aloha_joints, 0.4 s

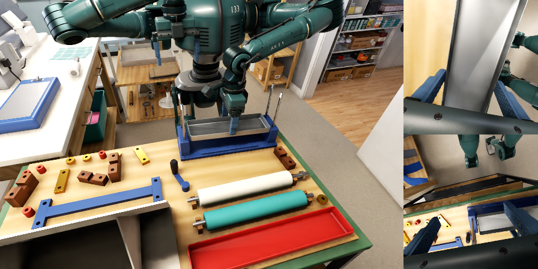R joints 106 52 -68 137 -57 105 -88, 254 -174 275, 0 0 -100, 0 100 0, 110. L joints 104 7 -109 94 103 -71 170, 408 -43 108, 1 -3 -100, -100 6 -1, 83. Torso joints 406. Base. Camera 934 -265 548, -73 18 -66, 25 97 -1
[1.819, 0.118, -1.895, 1.645, 1.799, -1.234, 2.962, 0.76, 1.849, 0.903, -1.182, 2.393, -0.991, 1.833, -1.537, 1.00, 0.406, 0.000, 0.000, 0.000]

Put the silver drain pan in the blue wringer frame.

[1.766, 0.095, -1.955, 1.631, 1.748, -1.167, 2.976, 0.67, 1.851, 0.903, -1.181, 2.393, -0.989, 1.833, -1.536, 1.00, 0.405, 0.000, 0.000, 0.000]
